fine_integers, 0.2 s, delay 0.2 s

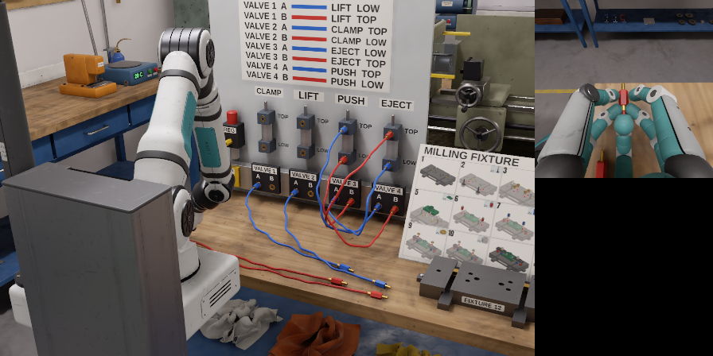R 474 328 41, 0 77 -64, 59 -52 -62, 21, tips 0 -25 147, 23 -8 147, 7 8 145, 12 -17 93, -10 -3 145. Base. Camera -719 -664 799, 81 45 -38, 47 -88 -3
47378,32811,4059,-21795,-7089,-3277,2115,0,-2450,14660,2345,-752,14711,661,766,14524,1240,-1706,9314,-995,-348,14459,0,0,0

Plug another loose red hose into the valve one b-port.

47775,28704,5144,-22472,-5987,-3412,610,0,-2445,14661,2337,-745,14714,-318,20,13772,1204,-1674,9395,-27,260,13813,-6,0,1
